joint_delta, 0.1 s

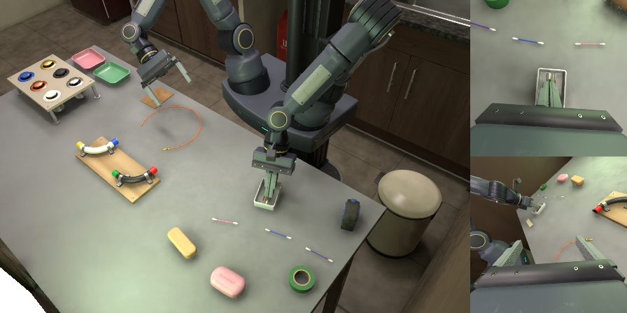R joints 0 14 -10 110 47 67 90, 414 -106 165, 7 86 -50, 85 -31 -43, 110. L joints 32 12 29 130 101 -34 84, 414 304 28, 42 21 -88, 45 -89 0, 1. Torso joints 397. Camera 874 746 901, -41 -52 -75, -73 68 -7

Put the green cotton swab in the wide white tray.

L499505498501491500510511
